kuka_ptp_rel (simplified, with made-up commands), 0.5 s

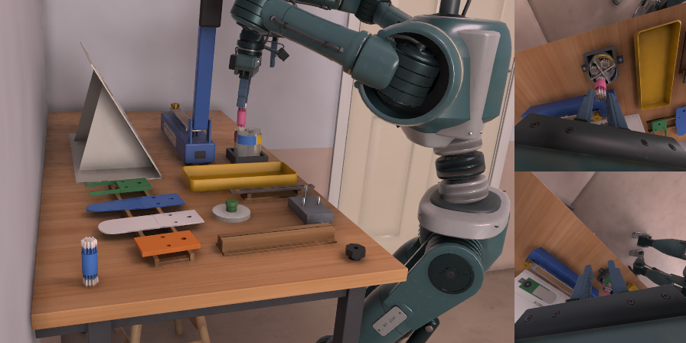R joints 113 35 -101 77 -73 97 117, 532 -210 240, 0 -1 -100, -97 -24 0, 28. L joints 108 4 -106 74 -74 82 -94, 502 -24 160, 8 4 -100, -32 95 1, 22. Torso joints 385. Base. Camera -140 1199 438, 41 -85 -32, -89 -45 6

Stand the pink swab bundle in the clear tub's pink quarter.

R: PTP_REL {A1 0.04, A2 0.02, A3 0.01, A4 0.06, A5 0.01, A6 0.02, A7 0.04}
L: PTP_REL {A1 -3.42, A2 -0.54, A3 -3.97, A4 1.16, A5 -2.17, A6 -5.41, A7 1.39}
L: GRIP(19.8)
